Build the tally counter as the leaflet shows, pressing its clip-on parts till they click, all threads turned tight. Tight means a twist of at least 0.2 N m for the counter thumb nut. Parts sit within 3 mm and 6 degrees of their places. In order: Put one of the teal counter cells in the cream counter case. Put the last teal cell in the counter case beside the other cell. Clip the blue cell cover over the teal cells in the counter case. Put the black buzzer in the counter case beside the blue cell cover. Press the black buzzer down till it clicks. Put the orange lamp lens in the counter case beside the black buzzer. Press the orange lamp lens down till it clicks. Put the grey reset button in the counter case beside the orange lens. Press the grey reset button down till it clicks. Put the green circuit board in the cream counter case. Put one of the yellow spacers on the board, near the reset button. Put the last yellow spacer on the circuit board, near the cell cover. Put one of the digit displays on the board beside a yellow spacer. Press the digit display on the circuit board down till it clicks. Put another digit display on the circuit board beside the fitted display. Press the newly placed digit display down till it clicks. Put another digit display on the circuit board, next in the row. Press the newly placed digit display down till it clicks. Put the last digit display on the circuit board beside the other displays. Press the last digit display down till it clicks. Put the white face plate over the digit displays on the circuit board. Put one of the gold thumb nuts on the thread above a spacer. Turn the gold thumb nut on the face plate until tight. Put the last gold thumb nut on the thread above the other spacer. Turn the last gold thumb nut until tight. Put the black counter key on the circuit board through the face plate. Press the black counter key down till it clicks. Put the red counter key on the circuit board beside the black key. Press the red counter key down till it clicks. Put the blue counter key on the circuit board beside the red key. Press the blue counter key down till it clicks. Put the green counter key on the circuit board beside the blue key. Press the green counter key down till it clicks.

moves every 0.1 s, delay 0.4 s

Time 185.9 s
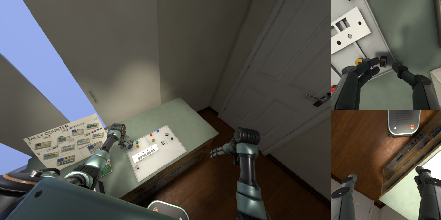C546 R586662311500600500403500523126t500425646i512574647m488574647e570630238 L425706351500600500400500497027t500523646i512478647m488479647e420625274 E514546

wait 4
L499500499
hold
hold
hold
L500503498500498500500
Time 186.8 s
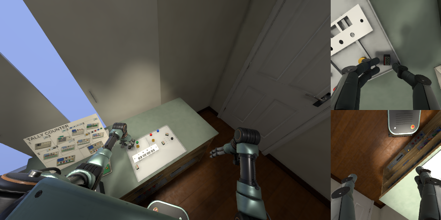C546 R586662311500600500403500523126t500425646i512574647m488574647e570630238 L426707352500600500400500500027t500523646i512478647m488479647e422624276 E514546

L501507497500496501500
L501511498
L501513499
L499512499
L500507499t500496500i500504500m500505500
L500503499t500495500i500505500m500506500
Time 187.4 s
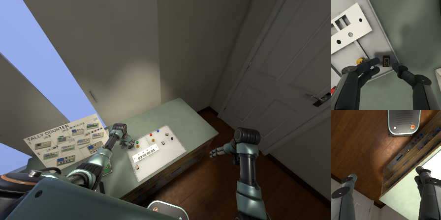C546 R586662311500600500403500523126t500425646i512574647m488574647e570630238 L426709352500600500400500497027t500523646i512478647m488479647e423625277 E514546

Lt500495500i500505500m500506500
Lt500495500i500505500m500506500
L500499499t500495500i500505500m500506500
Lt500499500i500505500m500501499
Lt500488495i500508497m500510496
